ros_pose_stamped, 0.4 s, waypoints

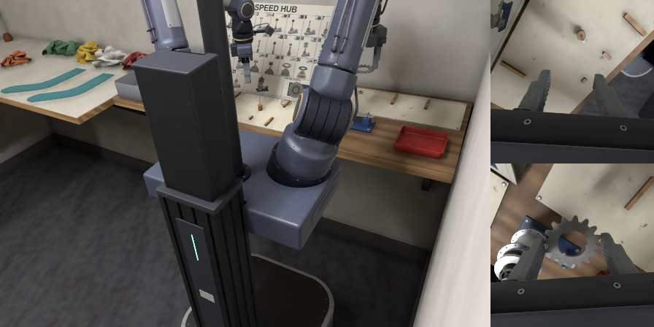R 520 -161 1001, 0 0 -100, 64 -77 0, 67. L 385 196 975, 0 0 -100, -84 -54 0, 52. Base. Camera -661 -476 1501, 67 46 -58, 51 -86 -9
right_pose: {position: {x: 0.5196, y: -0.1608, z: 1.0011}, orientation: {x: 0.940, y: 0.340, z: 0.002, w: 0.000}}
right_gripper: {position: 0.0674}
left_pose: {position: {x: 0.3848, y: 0.1955, z: 0.9753}, orientation: {x: 0.877, y: -0.480, z: 0.003, w: 0.000}}
left_gripper: {position: 0.0515}
base: {forward: 0.0000, left: 0.0000, turn_left: 0.000}

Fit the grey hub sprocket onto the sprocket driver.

right_pose: {position: {x: 0.4388, y: -0.0930, z: 1.0429}, orientation: {x: 0.860, y: 0.509, z: 0.002, w: 0.002}}
right_gripper: {position: 0.0576}
left_pose: {position: {x: 0.3847, y: 0.1955, z: 0.9754}, orientation: {x: 0.877, y: -0.480, z: 0.003, w: 0.000}}
base: {forward: 0.0001, left: 0.0000, turn_left: 0.000}
